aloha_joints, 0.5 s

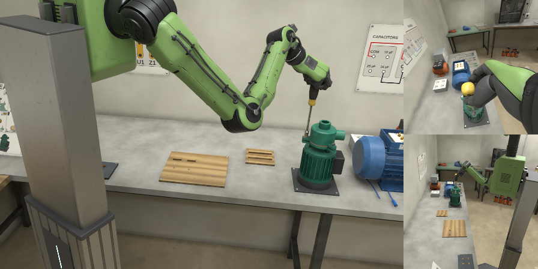R joints 26 30 104 -93 95, 603 -399 386, 60 13 -79, 10 -99 -9, 24, tips 14 27 124, 24 65 125, 7 68 125, -10 43 56. Torso joints 923. Base. Camera -530 -760 767, 72 52 -46, 60 -80 2
[0.451, 0.526, 1.812, -1.622, 1.654, 0.25, 0.014, 0.027, 0.124, 0.024, 0.065, 0.125, 0.007, 0.068, 0.125, -0.010, 0.043, 0.056, 0.923, 0.000, 0.000, 0.000]

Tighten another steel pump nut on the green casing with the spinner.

[0.511, 0.503, 1.756, -1.686, 1.567, 0.28, 0.014, 0.025, 0.125, 0.024, 0.067, 0.125, 0.006, 0.070, 0.125, -0.010, 0.043, 0.056, 0.923, 0.000, 0.000, 0.000]
